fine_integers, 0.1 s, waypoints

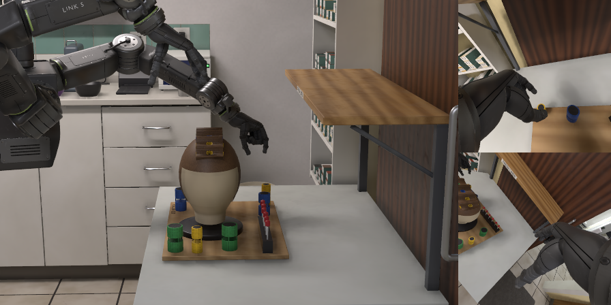R 342 -454 455, 0 0 -100, 100 0 0, 81, tips 13 -10 103, 18 89 104, 3 90 105, -11 90 102, -24 88 86. L 674 35 178, 6 -41 -91, -99 -15 1, 24, tips 13 -14 105, 13 -64 106, 5 -37 63, -8 -34 56, -18 -33 50. Camera 17 -1945 661, 27 93 -23, 96 -28 0
34246,-45449,45512,-22198,-22193,-8,8060,1253,-1036,10329,1775,8899,10427,331,8962,10528,-1055,8990,10218,-2366,8784,8576,67381,3504,17833,21438,-18371,4586,2386,1309,-1409,10457,1303,-6442,10554,516,-3667,6280,-834,-3355,5565,-1797,-3259,5012

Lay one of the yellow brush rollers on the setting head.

34195,-45480,45434,-22182,-22217,9,8060,1252,-1034,10330,1776,8898,10428,330,8961,10529,-1056,8989,10218,-2366,8784,8577,70629,4594,11602,21332,-17968,5199,2381,1293,-1376,10458,1302,-6458,10556,461,-3675,6280,-769,-3364,5528,-1724,-3254,4988
